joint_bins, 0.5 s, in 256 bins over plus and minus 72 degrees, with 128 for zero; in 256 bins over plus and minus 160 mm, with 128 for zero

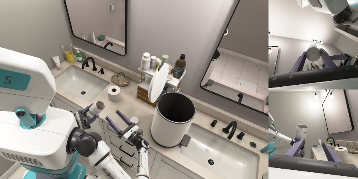R joints -54 52 25 116 -8 60 -102, 324 -259 225, 51 83 23, 84 -43 -33, 84. L joints 56 7 -117 87 64 82 132, 306 -153 266, 10 -61 79, -76 -56 -33, 63. Torso joints 391. Camera -239 -463 1104, 67 10 -73, 19 -98 4

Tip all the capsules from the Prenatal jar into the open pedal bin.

132 119 135 151 113 120 155 167 128 128 128 128 128 128 128 99 128
